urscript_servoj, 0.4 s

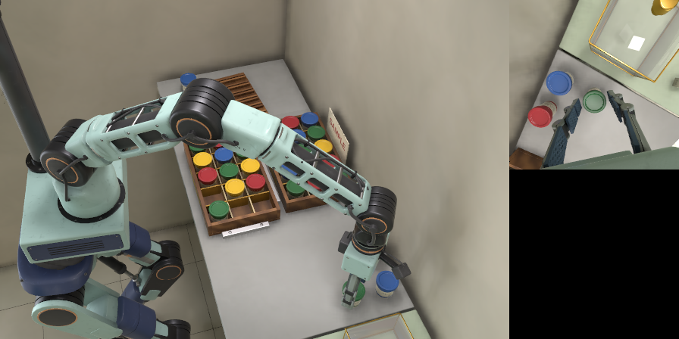R joints 30 51 4 71 -3 58 13, 574 -284 57, 0 1 -100, -63 -77 -1, 62. Torso joints 315. Base. Camera 255 -836 1130, 12 65 -75, 98 -18 0
servoj([0.5228, 0.8817, 0.0659, 1.2462, -0.0479, 1.0191, 0.2287])
rq_move(141)
set_torso([0.315])
set_base([0.000, 0.000, 0.0000])

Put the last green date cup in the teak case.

servoj([0.5215, 0.8803, 0.0657, 1.2478, -0.0479, 1.0181, 0.2301])
rq_move(171)
